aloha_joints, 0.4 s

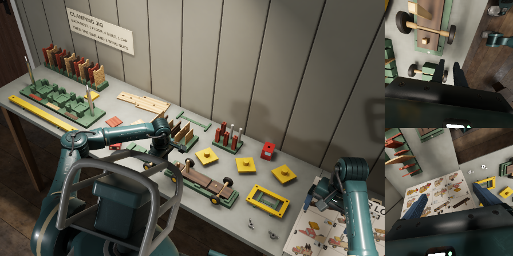R joints 157 73 -128 95 -71 115 -143, 363 -446 1118, 1 0 -100, 29 96 0, 110. L joints 90 30 -93 81 -90 87 -50, 535 150 879, 0 0 -100, -98 18 0, 22. Torso joints 327. Base. Camera -320 -273 1983, 69 24 -68, 37 -93 4
[1.572, 0.526, -1.619, 1.407, -1.567, 1.524, -0.875, 0.20, 2.732, 1.282, -2.230, 1.663, -1.234, 2.000, -2.497, 1.00, 0.327, 0.000, 0.000, 0.000]

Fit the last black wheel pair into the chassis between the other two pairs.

[1.553, 0.656, -1.619, 1.380, -1.578, 1.509, -1.031, 0.20, 2.732, 1.282, -2.230, 1.662, -1.235, 1.999, -2.498, 1.00, 0.327, 0.000, 0.000, 0.000]
